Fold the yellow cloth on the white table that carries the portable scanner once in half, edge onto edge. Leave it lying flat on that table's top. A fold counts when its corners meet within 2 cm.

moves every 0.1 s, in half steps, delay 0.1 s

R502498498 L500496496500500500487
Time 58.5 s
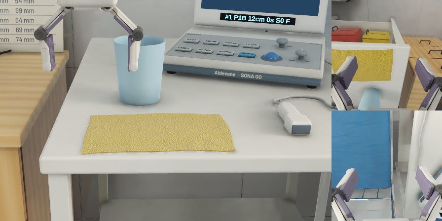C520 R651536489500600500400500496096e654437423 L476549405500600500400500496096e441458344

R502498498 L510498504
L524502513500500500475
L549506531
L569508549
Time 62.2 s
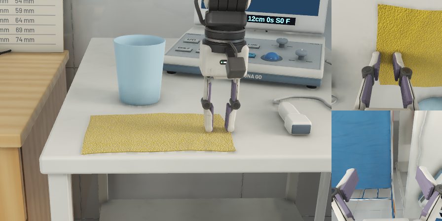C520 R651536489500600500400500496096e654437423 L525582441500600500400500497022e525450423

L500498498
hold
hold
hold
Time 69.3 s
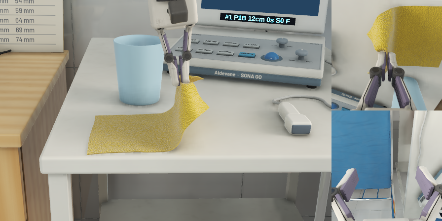C520 R651536489500600500400500496096e654437423 L504560440515599501401515496003e492434406

L476492499
hold
hold
hold
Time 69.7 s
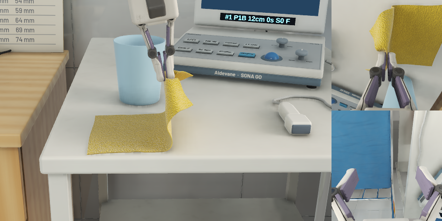C520 R651536489500600500400500496096e654437423 L501559440518598501402518496003e488434404

hold
hold
hold
L502498496
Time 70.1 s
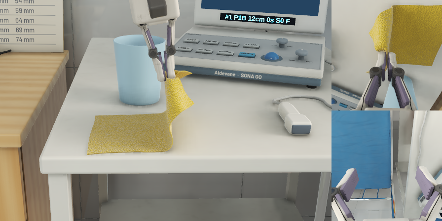C520 R651536489500600500400500496096e654437423 L501559440518598501402518496003e488434404

hold
hold
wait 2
L488496496500500492500
L474498495500500484500
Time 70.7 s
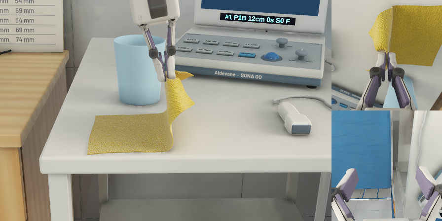C520 R651536489500600500400500496096e654437423 L501559440518598501402518496003e487435404

L456504493501500474500
L444514493501500468500
L438526493501500462500
L436538491501498460500
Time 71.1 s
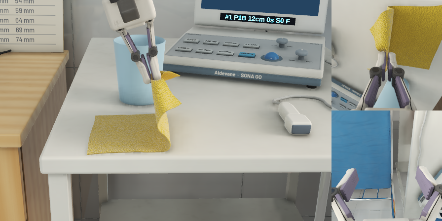C520 R651536489500600500400500496096e654437423 L492561439536593501407536496003e472444397

L440546493501498462500
L446550493503500462500
L456550495503500466500
L464548495503500472500
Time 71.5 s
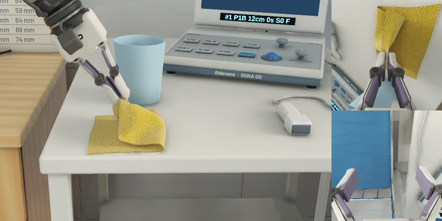C520 R651536489500600500400500496096e654437423 L480570438560580502420560496003e466463397

L474540495502500480500
L484530494502500486500
L492518496
L498510498500498498515
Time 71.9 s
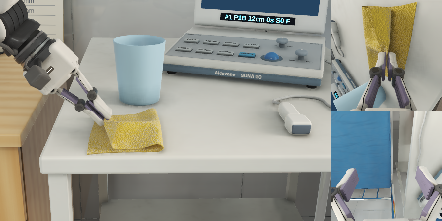C520 R651536489500600500400500496096e654437423 L475578438571571503429571497003e467477399

L500504498
L502500498500500500500
L502498498
L502496498500500502507
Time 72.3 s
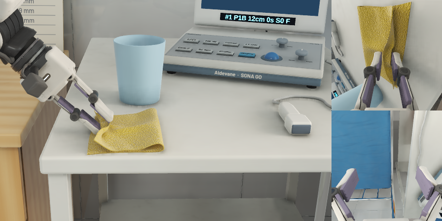C520 R651536489500600500400500496096e654437423 L474579438571570503430571497018e467478400

L500486498500500512500
L496474496499500524500
L498460496499500534500
L502454496497500540500
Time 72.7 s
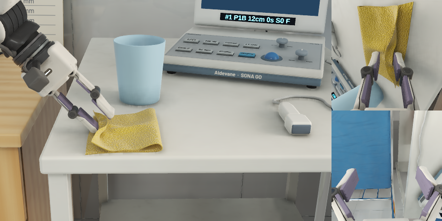C520 R651536489500600500400500496096e654437423 L473577438563577503423563496025e465467397

L514458500497500542500
L524468499497500542494
L536486501497500542500
L542500501497502542496
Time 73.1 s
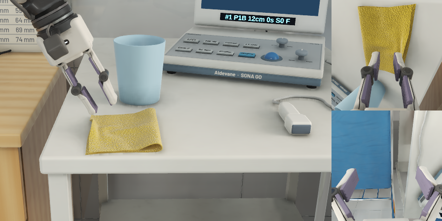C520 R651536489500600500400500496096e654437423 L476570438539592502408540495018e467452396

L540518501499502542500
L534532499499500540500
L526542497497500540500
L518544498497500538500
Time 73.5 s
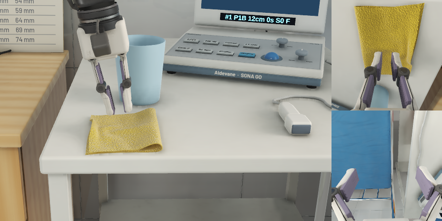C520 R651536489500600500400500496096e654437423 L484575439512599500401512495016e481449406

L512534498499500532500
L506522496501498524514
L496508496
L488500494502500502528
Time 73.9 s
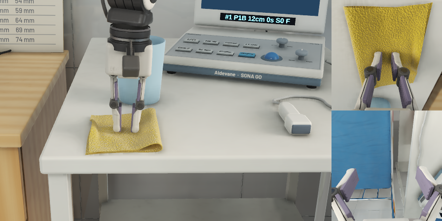C520 R651536489500600500400500496096e654437423 L485581439492600499400492495025e490452413

L480502494502500496500
L478502494500500494521
L478504496
L482504496500500496500
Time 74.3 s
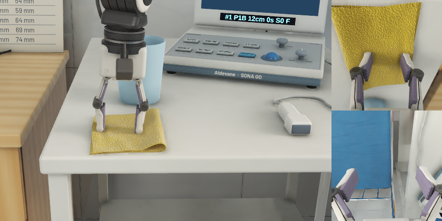C520 R651536489500600500400500496096e654437423 L482582439495600499400495495063e485453411

L490502496
hold
hold
hold
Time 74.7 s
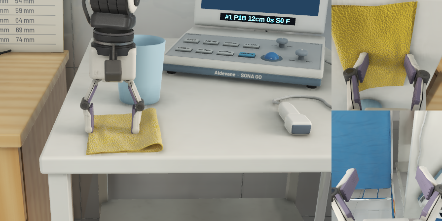C520 R651536489500600500400500496096e654437423 L480582438497600500400497495063e484454410

L500492496
L500482496500500502507
L500460494
L502440490500500502520
L504420478
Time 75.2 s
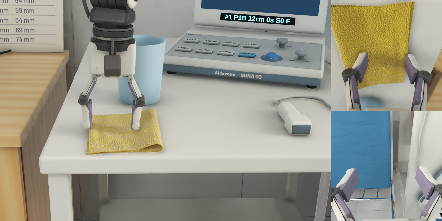C520 R651536489500600500400500496096e654437423 L479577438496600500400496495073e481448406

L505410466500500500515
L505408454
L505414446
L505428446
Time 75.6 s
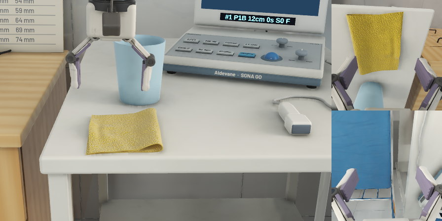C520 R651536489500600500400500496096e654437423 L480560432496600500400496496096e473435393

L505446452
L503466466
L502480478
hold
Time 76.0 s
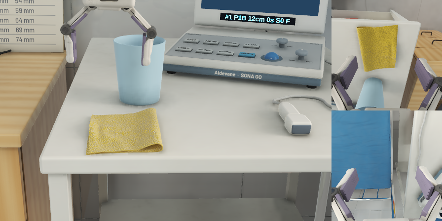C520 R651536489500600500400500496096e654437423 L480551424496600500400496495096e466431382

L502496494
hold
hold
hold
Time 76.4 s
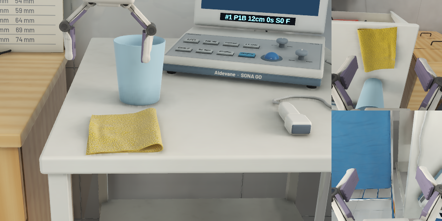C520 R651536489500600500400500496096e654437423 L480550424496600500400496495096e466431381

hold
hold
hold
hold
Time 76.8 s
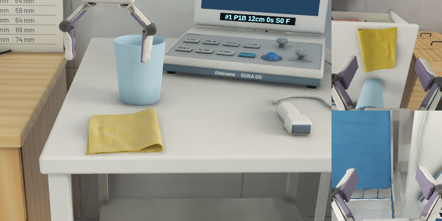C520 R651536489500600500400500496096e654437423 L480550423496600500400496495096e466431381

hold
hold
hold
hold
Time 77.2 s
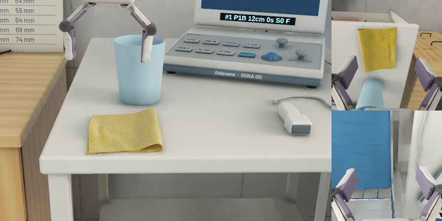C520 R651536489500600500400500496096e654437423 L480550423496600500400496495096e466431381

done
